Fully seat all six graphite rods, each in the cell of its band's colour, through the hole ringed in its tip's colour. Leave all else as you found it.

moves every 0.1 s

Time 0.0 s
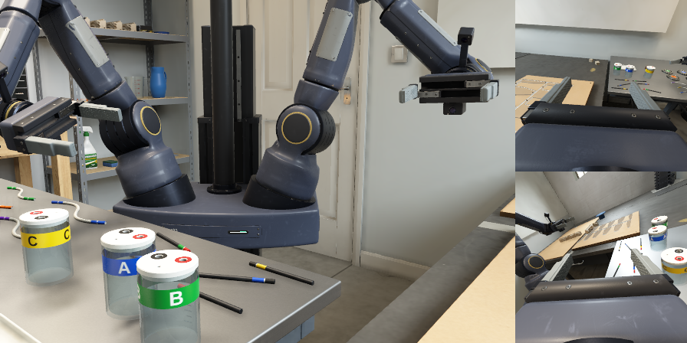C511 R444518423595509470469534411110e395453491 L576505431446510416416504555110e557446506

R500499501500500500460 L500499501
R506498500500501501460
R516495498499501502460
R526496491498503506500
R530502482498507511500
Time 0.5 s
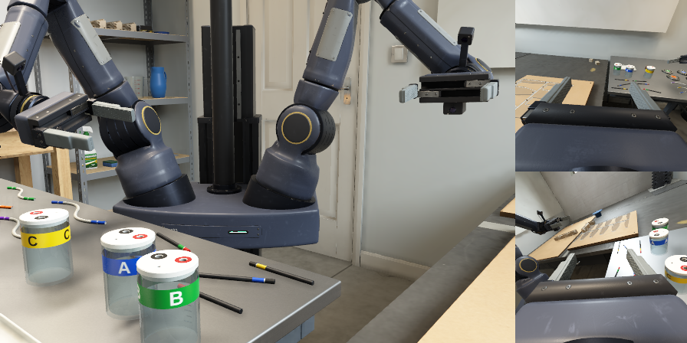C511 R450517421594513468466531411095e397452493 L576505431446510416416504555110e557446506

R532508473498508514460
R532512466497508514460
R531515462497508513460
R530517460498507513468
R529519458498507513500
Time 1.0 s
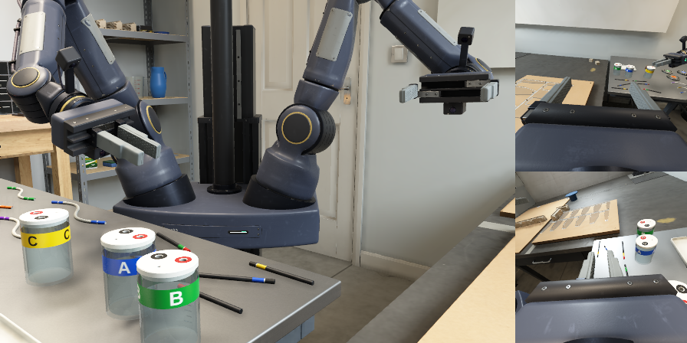C511 R468524402583533455448516416023e403452485 L576505431446510416416504555110e557446506

R526522459498506512500
R525526460498506512500
R522529460498506512500
R518532466499505510500
R513533474499503506500
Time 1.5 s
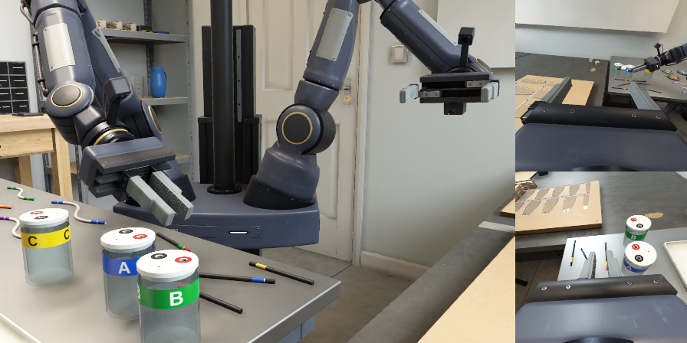C511 R481539381569548446438502422019e413460465 L576505431446510416416504555110e557446506

R507529484499502503500
R502523492
R500515497
hold
hold
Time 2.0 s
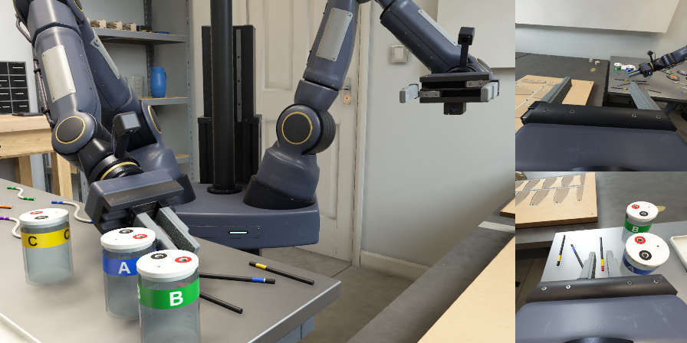C511 R484550376567550445437500423019e414467457 L576505431446510416416504555110e557446506

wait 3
R499499502
hold
hold
R500500501
R500507500
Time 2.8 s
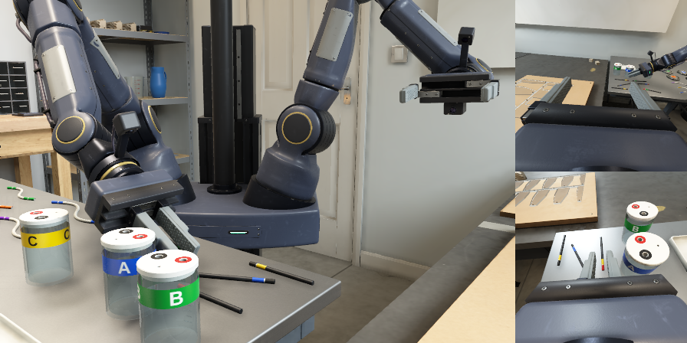C511 R484550376567550445436500423019e414467457 L576505431446510416416504555110e557446506

R499515500
R499517500
R499515501
R499510501
R500506501
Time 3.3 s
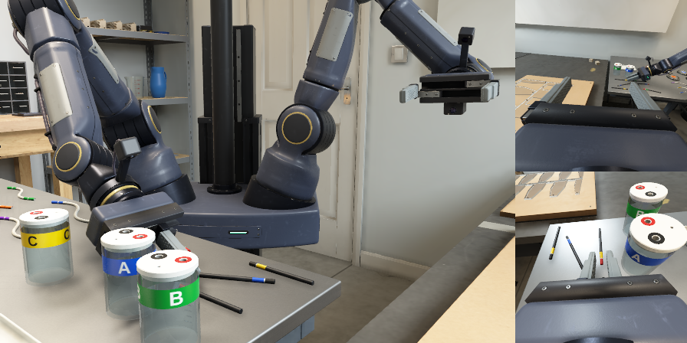C511 R483558376567550445436500423019e415471453 L576505431446510416416504555110e557446506

hold
hold
R499499501
hold
hold
R499500501
hold
R499500501
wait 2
R500500501500500500481
hold
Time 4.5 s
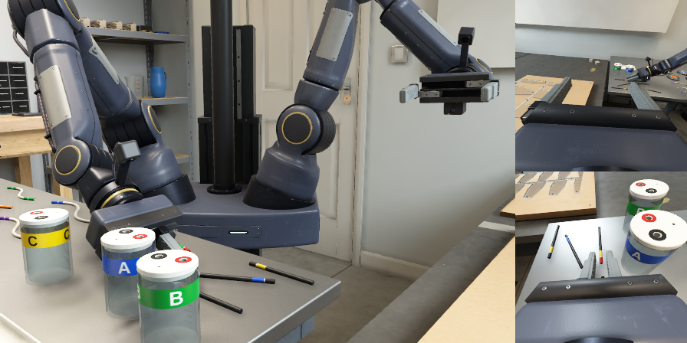C511 R483559376567550445436500423019e415471452 L576505431446510416416504555110e557446506

hold
hold
hold
hold
R499494501
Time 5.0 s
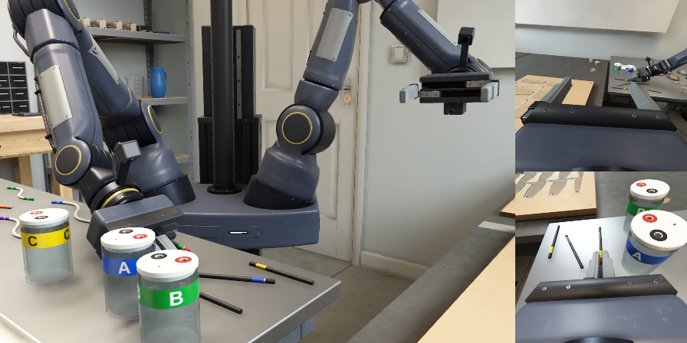C511 R483559376567550445437500423005e415471452 L576505431446510416416504555110e557446506

R499483501500500501500
R498469502500498502500e501482517
R494460503499497504500e507475524
R490456504498496507500
R486458504498495510500
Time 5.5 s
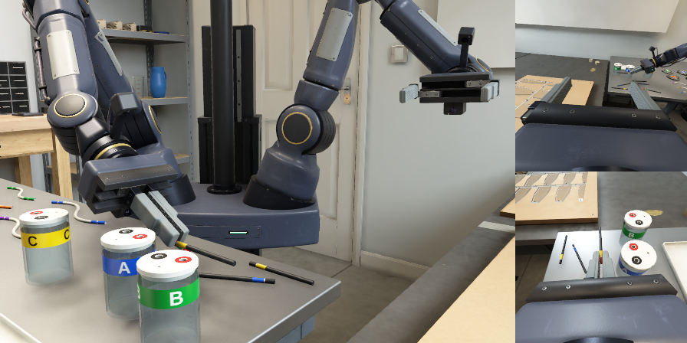C511 R481542377566553447440495420005e417461463 L576505431446510416416504555110e557446506

R481461505499493512500
R478464506499492512500
R474466507498492512500
R472470508498492512500
R469472509499492512500
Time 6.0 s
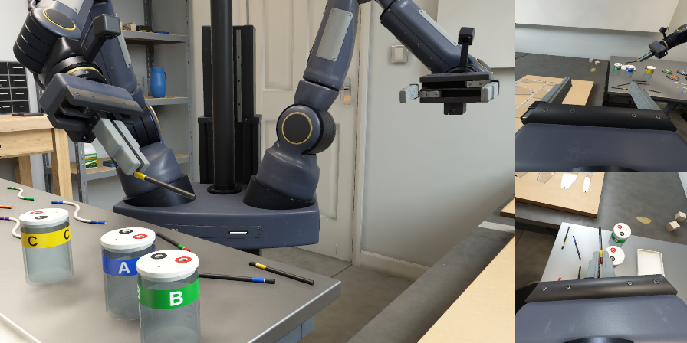C511 R468523380559566454455479413005e422451477 L576505431446510416416504555110e557446506

R468477509500491512500
R474483507493484515500
R487492504481472519500
R498499502473464521500
R500500501471461521500
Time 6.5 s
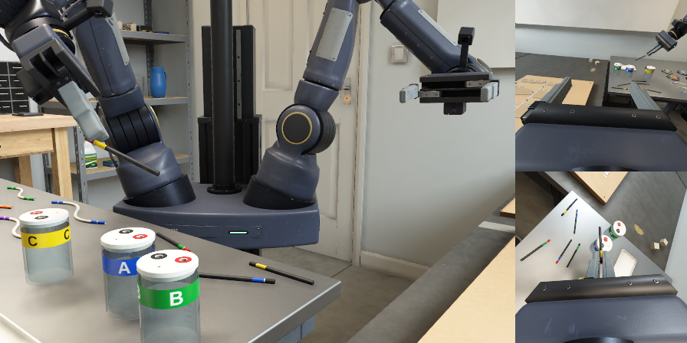C511 R458516382554573459494454411005e418450481 L576505431446510416416504555110e557446506

R500499501472461521500
R499499501471461522500
R499499501471462522500
R500499501471461522500
R500500501471461522500
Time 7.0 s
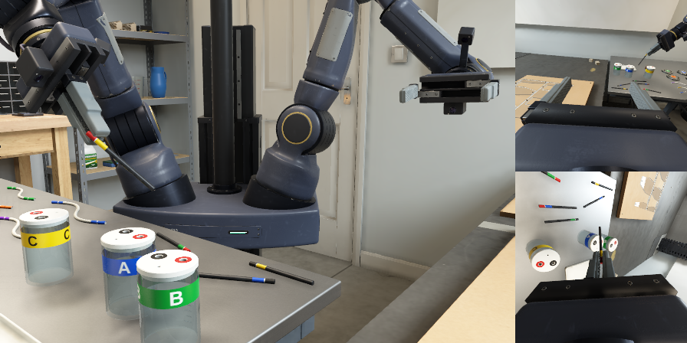C511 R458516382554573459573434480005e412451481 L576505431446510416416504555110e557446506

R500500501470461522500
R500499501471462522500
R499499501471461522500
R490495503478467520500
R474489508490478516500
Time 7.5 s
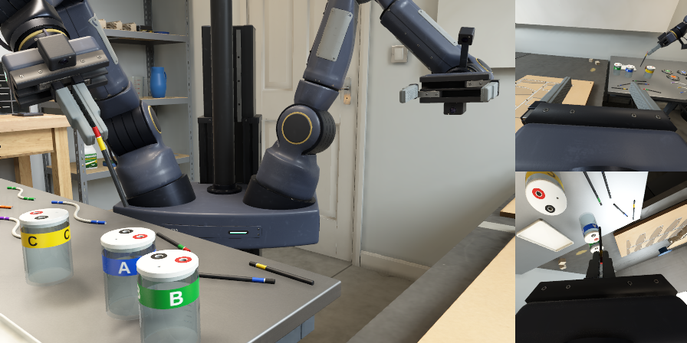C511 R458516382554573459578475558005e407453480 L576505431446510416416504555110e557446506

R465486511497486514500
R462488511499487514500
R466494509501488513500
R470499508501489511500e501500498
R478504506501492508500
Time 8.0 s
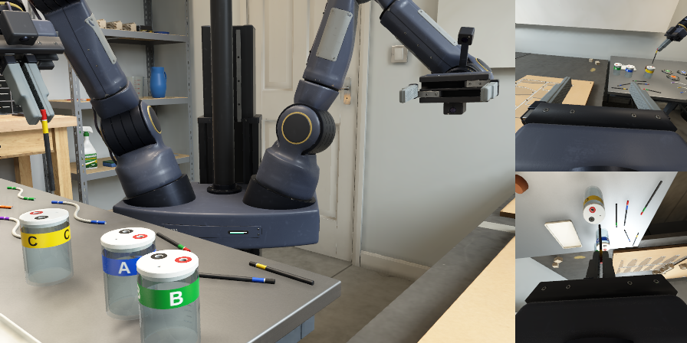C511 R438511387543585470560497580005e405452483 L576505431446510416416504555110e557446506

R484508505500495505500
R490509503500498502500
hold
R499501502
R500500501
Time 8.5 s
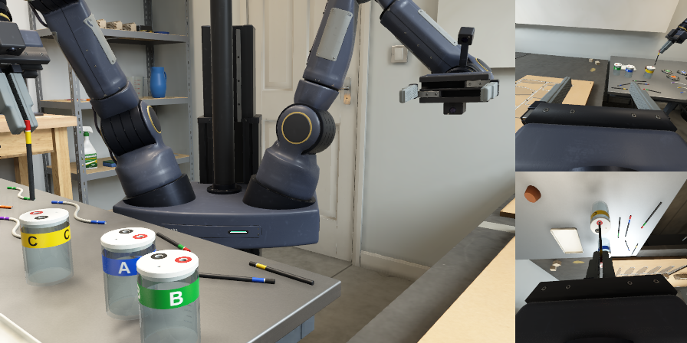C511 R434514388541587472557500582005e404452483 L576505431446510416416504555110e557446506

R500499501
hold
R500499501498500498500
R500499501497500496500
R500499501497500496500
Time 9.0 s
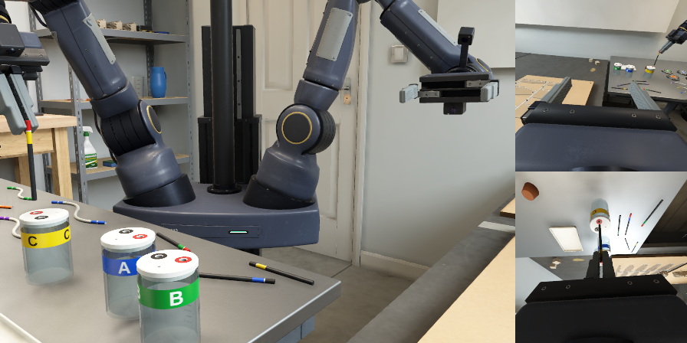C511 R434514388543585470557500582005e404452483 L576505431446510416416504555110e557446506

R500499501498500497500
hold
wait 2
R499500501
R499503500
R499505500
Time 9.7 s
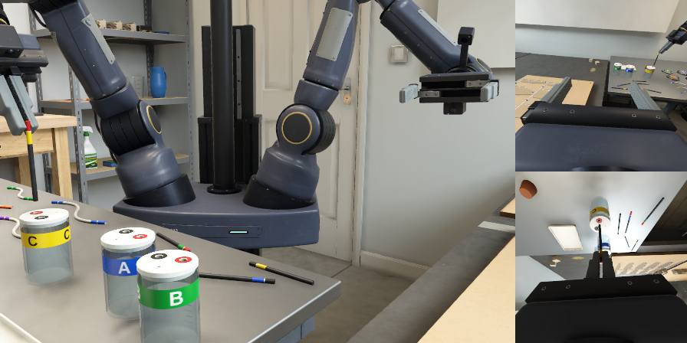C511 R434515388545583469557500582005e403452484 L576505431446510416416504555110e557446506

R500505501
R500505501
R500505501
R500505501
R500505501
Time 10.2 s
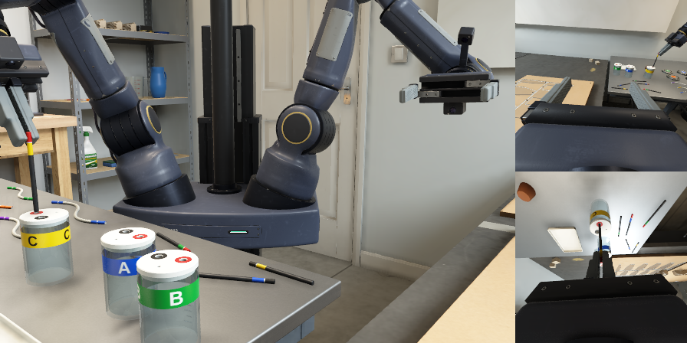C511 R434518388545583469557500582005e403453483 L576505431446510416416504555110e557446506

R499503501
R499501501
hold
hold
R500506501
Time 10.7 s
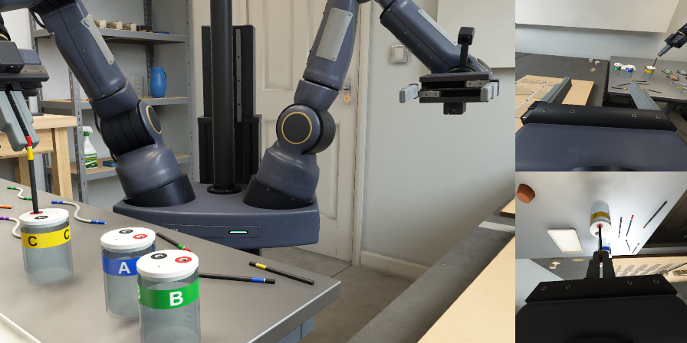C511 R434519388545583469557500582005e402453483 L576505431446510416416504555110e557446506

R501514501
R501522501
R500525501
R499525501
R499524501
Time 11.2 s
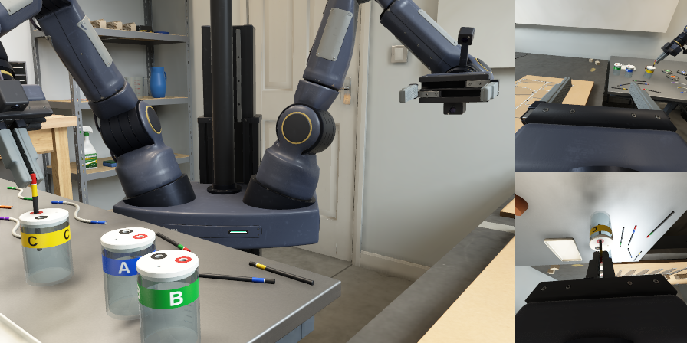C511 R434532388546583469556500583005e401455480 L576505431446510416416504555110e557446506

R500519501
R500513501
R500508501
R500505501
R500502501
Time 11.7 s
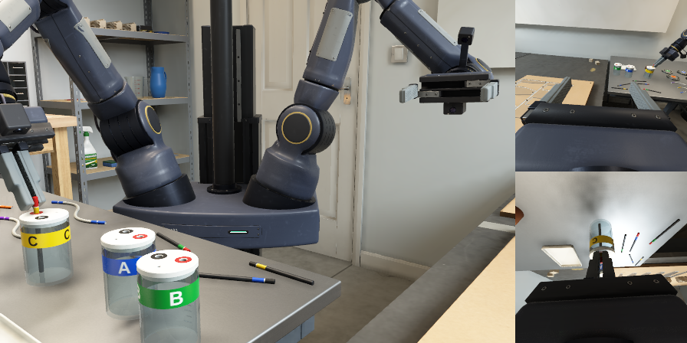C511 R434538388545583469557500582005e401456478 L576505431446510416416504555110e557446506

hold
hold
R500499501500500500515
hold
hold
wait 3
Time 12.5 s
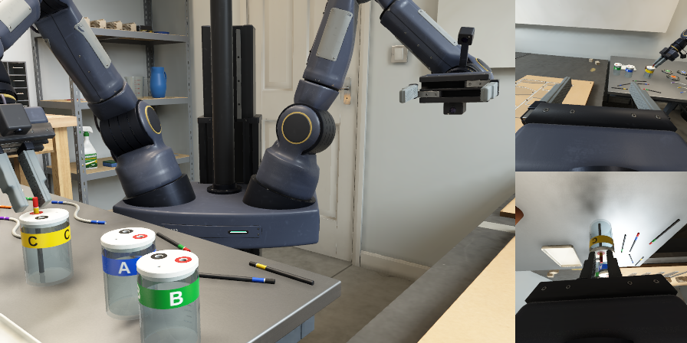C511 R434538388545584469557500582020e401456478 L576505431446510416416504555110e557446506

R499494501
R499483501
R509478505499500498500
R525481513497500496500
R536492519495500494500
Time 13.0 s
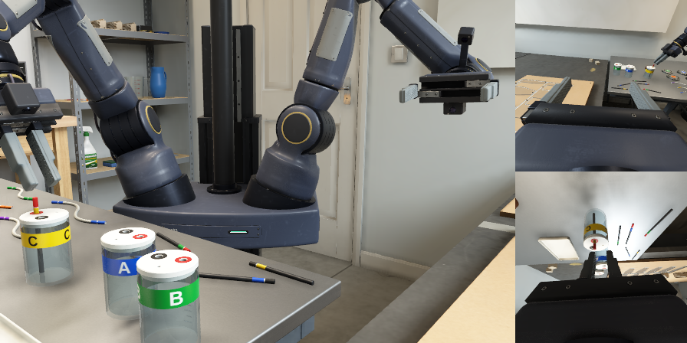C511 R439531391548582467556500583020e402454482 L576505431446510416416504555110e557446506

R540503521494501492500
R539514520494501491500
R535523517493500490500
R527529514494500491500
R517532511496501494500
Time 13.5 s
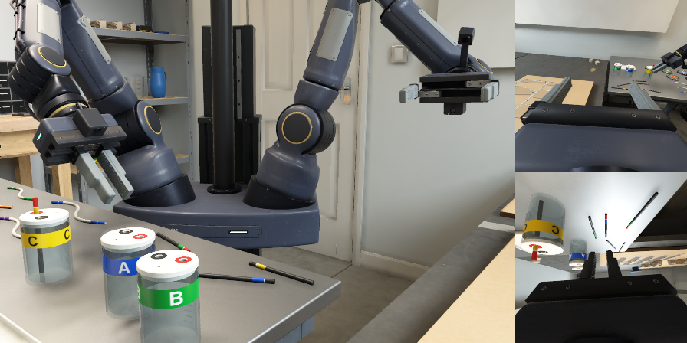C511 R459540400560569458557500582020e398455484 L576505431446510417416504555110e557446506

R510528507497500497500
R504521503
R501514501500500499500
hold
R500500502
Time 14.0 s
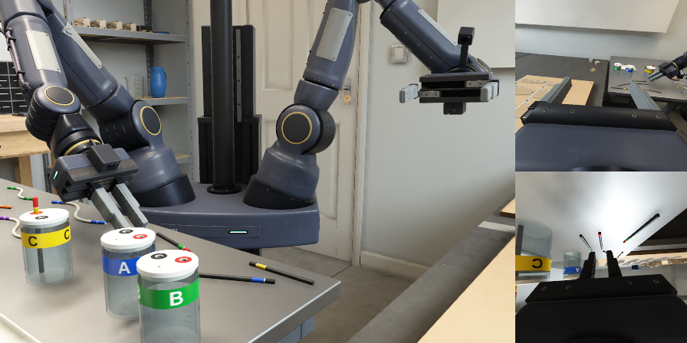C511 R462550401562566457558500582020e392461477 L576505431446510417416504555110e557446506

hold
hold
R500508501
R500516501
R500516501
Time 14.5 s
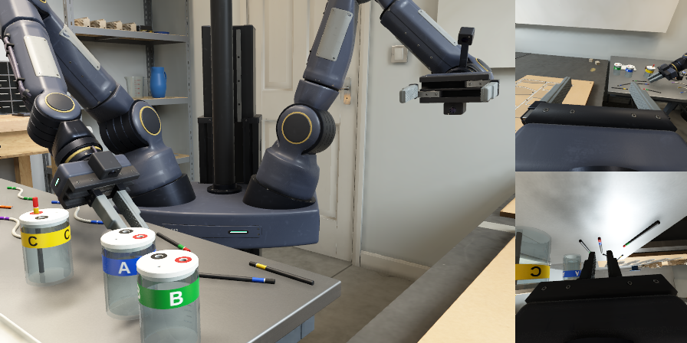C511 R462554402562566457558500582020e390464475 L576505431446510416416504555110e557446506

R500514501
R500510501
R499506501
hold
R500500501
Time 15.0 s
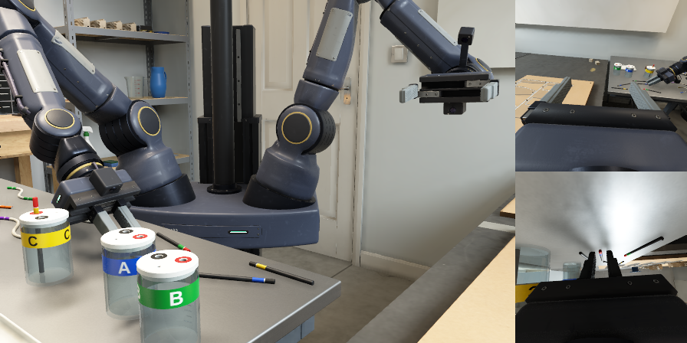C511 R462559402562566457558500582020e387468472 L576505431446510416416504555110e557446506

hold
hold
R500499501500500500480
hold
hold
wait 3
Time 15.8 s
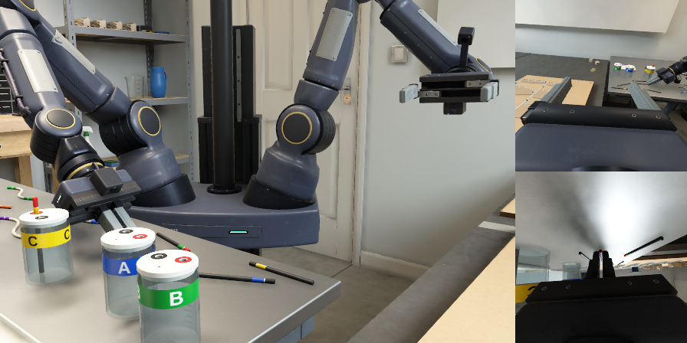C511 R462559402562566457558500582005e387468472 L576505431446510416416504555110e557446506

R499497501
R499487501499500501500
R500475500498499502500
R502465498497498507500
R502460496495497512500
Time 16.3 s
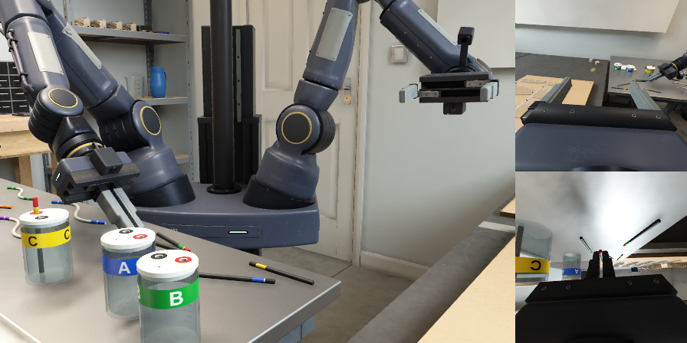C511 R462549401559567456556505583005e395459478 L576505431446510416416504555110e557446506

R503464495493496515500
R502471493493495517500
R502475492494495517500
R503476492494495517500
R503478491495495517500
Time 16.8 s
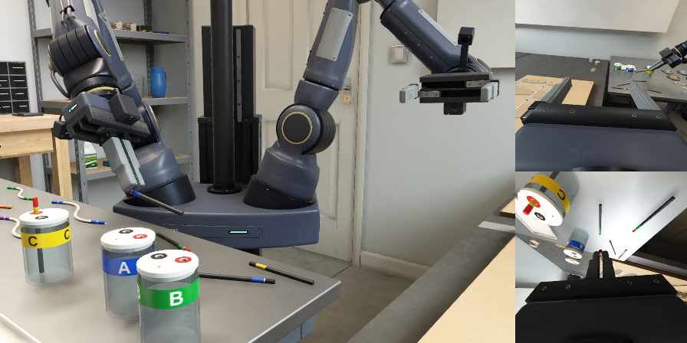C511 R463534398543577452545528585005e412448488 L576505431446510416416504555110e557446506

R503479491496494517500
R504481490496494517500
R504482489496494518500e525497499
R505482488497493518500
R505484488498493517500
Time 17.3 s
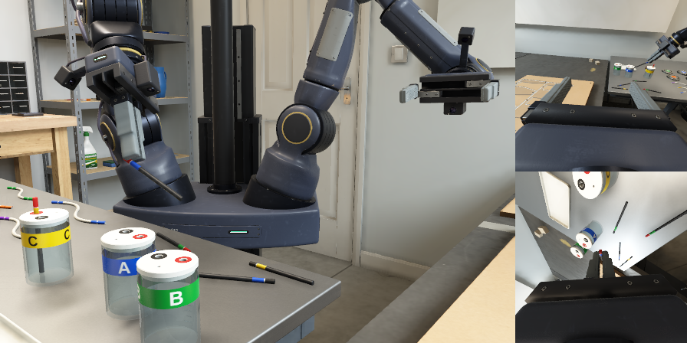C511 R466523392522584450522546586005e425446488 L576505431446510416416504555110e557446506

R504486488499494517500
R504487488499494517500
R504487487500493517500
R504488487500493517500
R505490487501493517500
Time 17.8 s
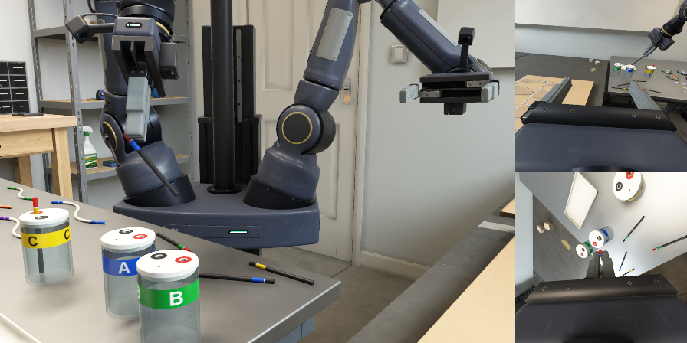C511 R469516383498587450492549587005e436448482 L576505431446510416416504555110e557446506

R505491488502493518500
R504492488502493517500
R504492487503493517500
R503494487504493517500
R503496488504493517500
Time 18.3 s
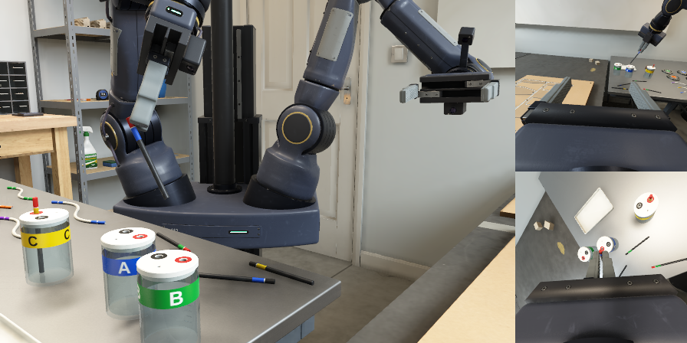C511 R472512376476585454465537586005e449455472 L576505431446510416416504555110e557446506

R503496489505493517500
R503497490505494516500
R503499491506494516500
R503499491506494516500
R503500491506495514500
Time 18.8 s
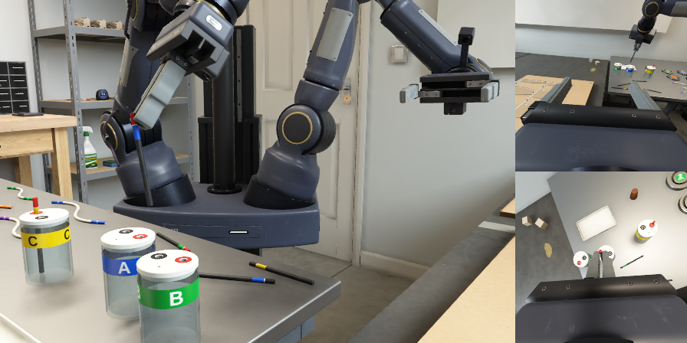C511 R474511370457580458448515584005e462467462 L576505431446510416416504555110e557446507

R502502492506496512500
R501507493504497508500
R501510494502498504500
R501506497
hold
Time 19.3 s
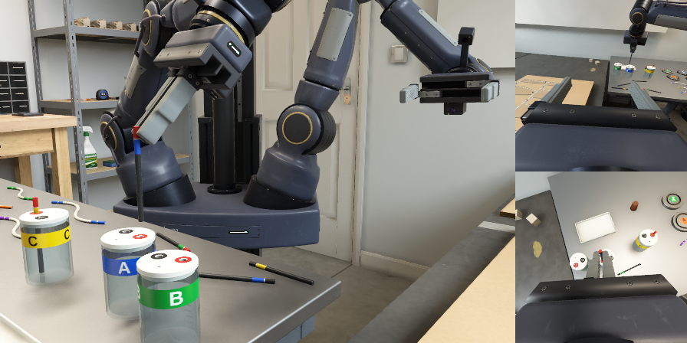C511 R475514366446575462442500581005e467478456 L576505431446510416416504555110e557446507

hold
hold
R499500501
R498502501
R497504501
R498505501
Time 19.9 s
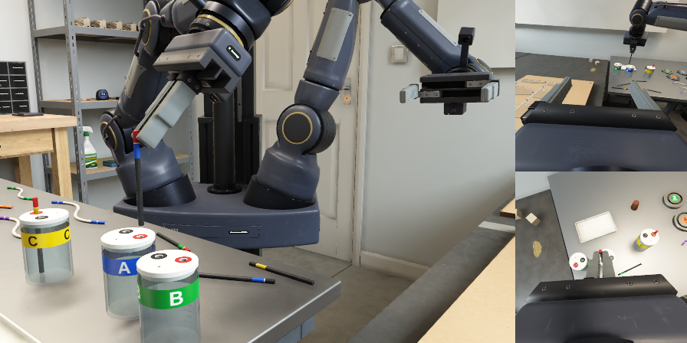C511 R475515366447575462442500581005e467477456 L576505431446510416416504555110e557446507

R499505501
R499505501
R499505501
R499504501
R499503502
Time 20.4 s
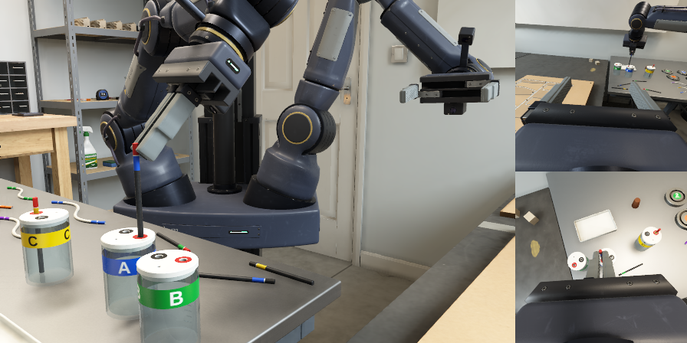C511 R475518365447575461442500581005e467477456 L576505431446510416416504555110e557446506

R499502502
R499499501
hold
hold
hold
hold
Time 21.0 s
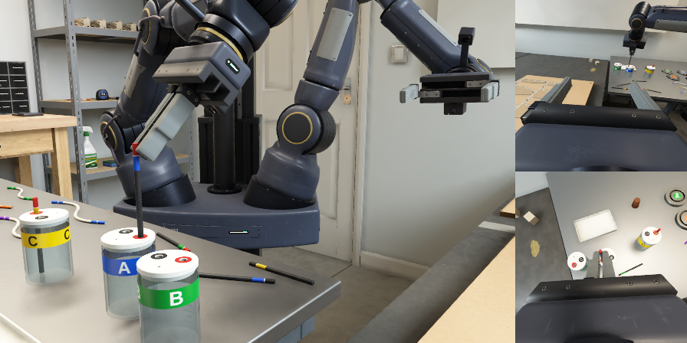C511 R475518365447575462442500581005e467477456 L576505431446510416416504555110e557446507

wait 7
R499497502
R498496502
R498499502
R499502501
R500503501
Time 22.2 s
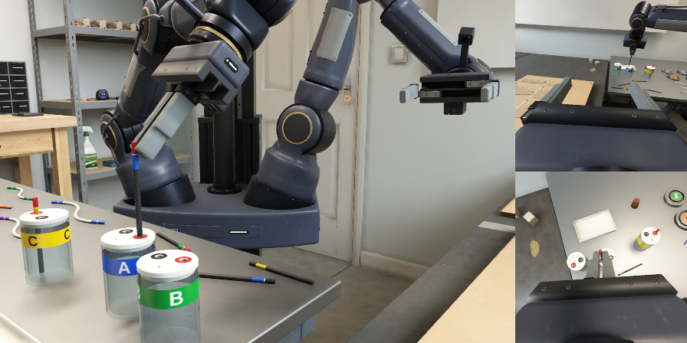C511 R474518366447575462442500581005e467477457 L576505431446510416416504555110e557446507

R499503501
hold
hold
R500507501
R500515501
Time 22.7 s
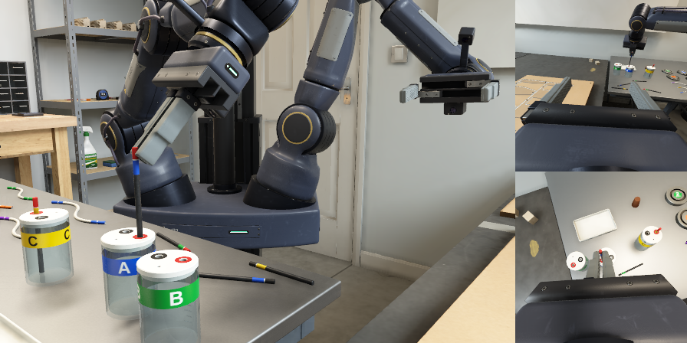C511 R474520366447575462442500581005e467477457 L576505431446510416416504555110e557446507

R499521501
R499524501
R499525501
R499524501
R499518501
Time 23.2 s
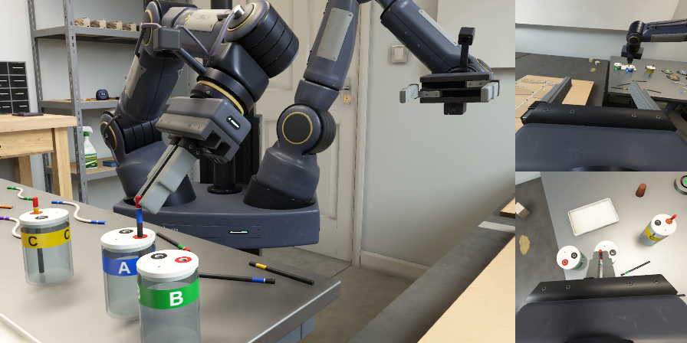C511 R474533366447575462442500581005e468478456 L576505431446510416416504555110e557446507

R499513501
R499508501
R499505501
hold
hold
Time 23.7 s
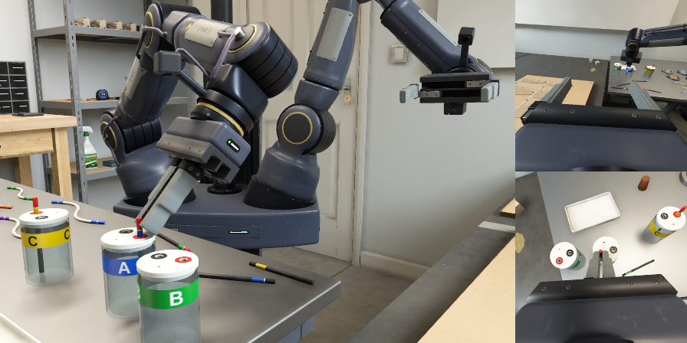C511 R474538366447575462442500581005e468479456 L576505431446510416416504555110e557446507

hold
R500499501500500500515 L499499501500500500460
L499499501500500500460
L499499501500500500460
R499499501 L499499501500500500460
L499499501500500500460
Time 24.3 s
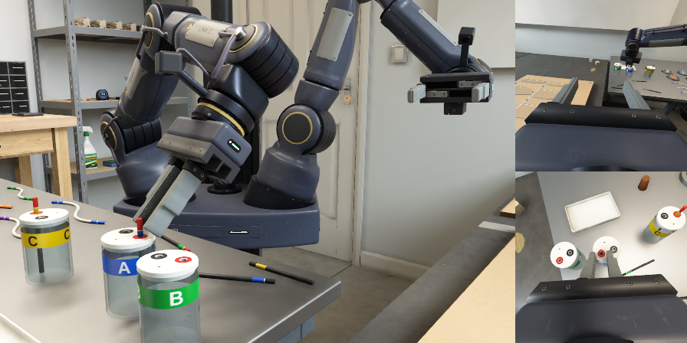C511 R475538366447575462442500581020e468479456 L576505431446510416416504555084e557446507

L499499501500500500460
L499499501500500500460
L499499501500500500471
hold
hold
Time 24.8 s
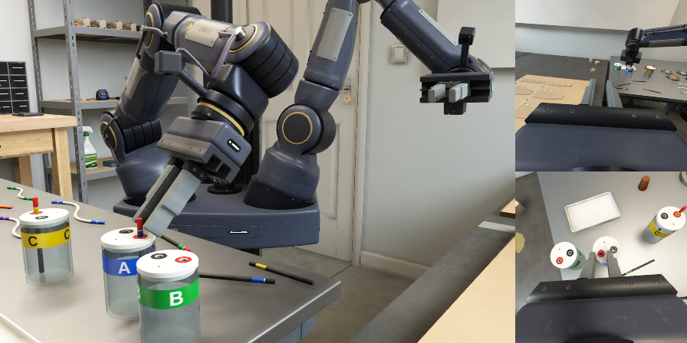C511 R475538366447575462442500581020e468479456 L576505431446510417416503555019e557446507

R499493501
R499481501
R498473503498499496500 L497498500500502498500
R496473508496497490500 L492496497501506497500
R494478511495495486500 L485495492503510495500
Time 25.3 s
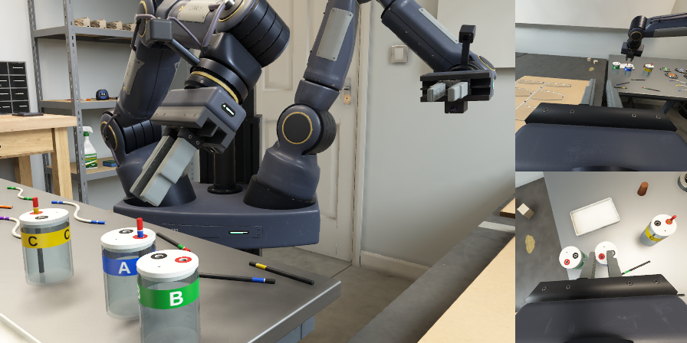C511 R474529367453578458440506580020e464471459 L575505430443512419419505558019e557446507

R493484512495495484500 L480497488504513493500
R492488512495495483500 L475499484504516492500
R492489513495495483500 L471501481504517492500
R492490515495494483500 L467503478504516493500
R492491517496494483500 L465505477504516494500
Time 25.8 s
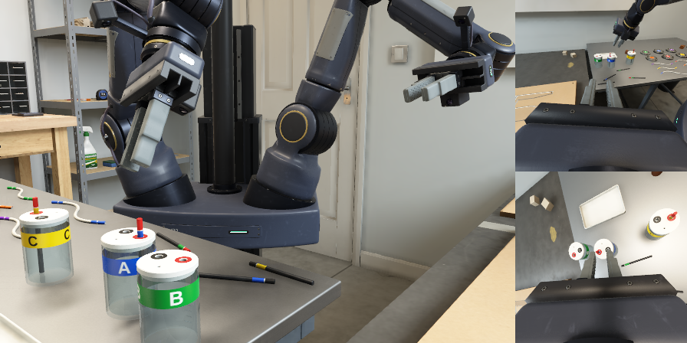C511 R470522373483583447438533571020e444454472 L561505420425527440440509580019e561447504

R490491518496495483500 L463506476504516494500
R490491519497495483500 L462508475503516494500
R489492520497495483500 L461510475503515494500
R489493521497494483500 L461512475503515494500
R488493521498494483500 L462514475502515495500
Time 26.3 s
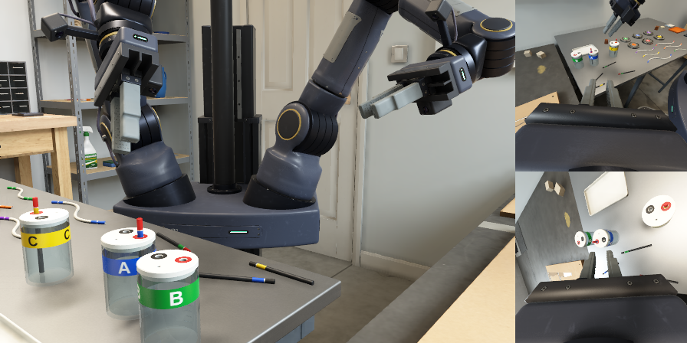C511 R466518382512580442445555563020e422447485 L542510407414538465465508593019e570452492

R488494521498494483500 L463516475502515496500
R489495522498494483500 L464519476503515496500
R489494523499494483500 L465520477503516496500
R490495518504504480500 L466523478503516496500
R495497508514521474500 L469526480502516497500
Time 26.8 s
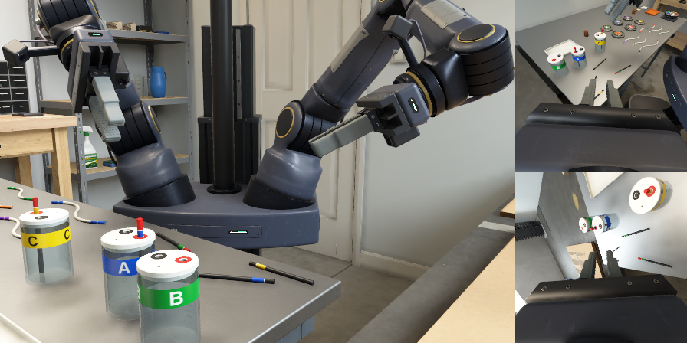C511 R459515394543569442462572557020e405448497 L522520393411546495496505600019e573465466

R500499502522532470500 L472530481502515497500
R501500501525536469500 L473536482502514498500
R500500501524536469500 L478538486502510498500
R499499501524536469500 L484539491501505499500
R499499501525536469500 L490535495
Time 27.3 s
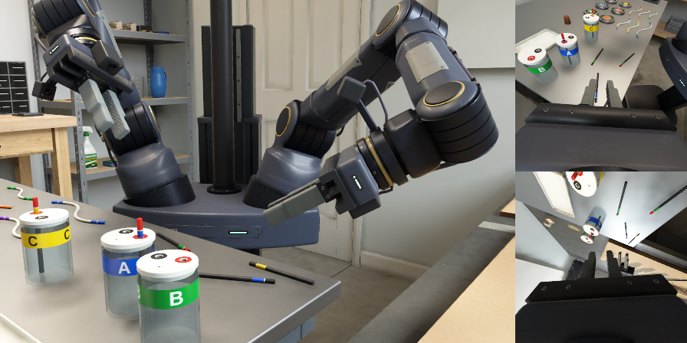C511 R459515395545567442551534579020e407447498 L507542383415550519522500598019e566483444

R500499501524536469500 L496525498
R501500501524537469500 L499515500
R500499502524536469500 L500506501
R500499501524536469500
R499499501524536469500
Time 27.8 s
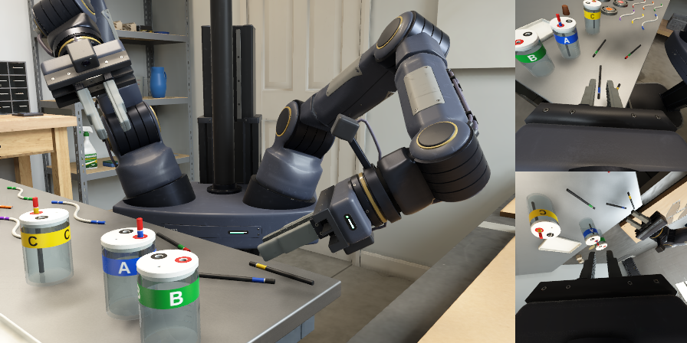C511 R459515395545568442589469533020e411446499 L506550382415550519521500598019e566486441

R500500501525536468500e511498500
R500500501525536468500
R500499501524536469500
R499499501524537469500
R500499501524537469500
